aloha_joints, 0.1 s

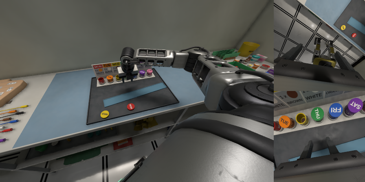R joints 71 53 -77 99 -120 81 -113, 519 -280 79, 32 -11 -94, -34 -94 0, 45. L joints 145 43 -104 113 -44 98 -112, 305 154 374, 0 0 -100, 0 -100 0, 110. Torso joints 408. Base. Head -37 46. Camera 105 -48 462, 56 -42 -72, -60 -80 0
[2.527, 0.753, -1.809, 1.969, -0.775, 1.713, -1.951, 1.00, 1.234, 0.921, -1.341, 1.736, -2.097, 1.417, -1.980, 0.41, 0.408, 0.000, 0.000, 0.000, -0.640, 0.800]

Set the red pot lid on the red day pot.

[2.527, 0.753, -1.810, 1.971, -0.775, 1.713, -1.950, 1.00, 1.192, 0.968, -1.358, 1.942, -2.144, 1.453, -1.840, 0.53, 0.408, 0.000, 0.000, 0.000, -0.638, 0.799]
